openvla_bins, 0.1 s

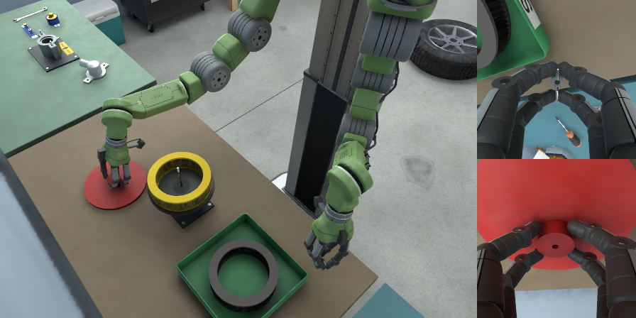R -393 62 1180, -24 74 63, 59 62 -51, 27, tips 19 -23 147, 18 20 147, -18 21 147, -18 -24 147. L 207 248 924, -10 82 56, 96 -7 28, 0, tips 19 8 145, 18 -6 146, -18 -6 145, -18 7 146. Base. Camera 983, 0 -63 -77

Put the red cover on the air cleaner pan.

128 128 128 128 128 128 16 128 134 126 128 121 125 128 121 125 128 136 125 128 128 128 128 128 128 0 128 128 128 128 128 128 128 128 128 128 128 128 128 128 128
